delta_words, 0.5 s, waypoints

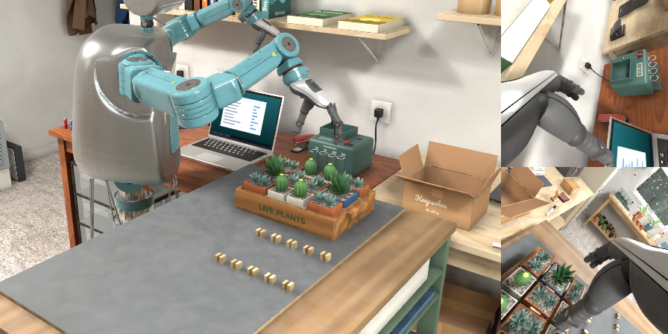R 170 467 1398, -1 100 -2, 80 -1 -60, 96, tips 15 -10 123, 21 104 125, 4 105 126. L 74 431 2187, 0 100 0, -100 0 -5, 96, tips 15 12 123, 21 -106 124, 4 -106 125. Base. Camera 695, 0 37 93, 100 -1 0

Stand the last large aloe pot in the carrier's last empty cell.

done
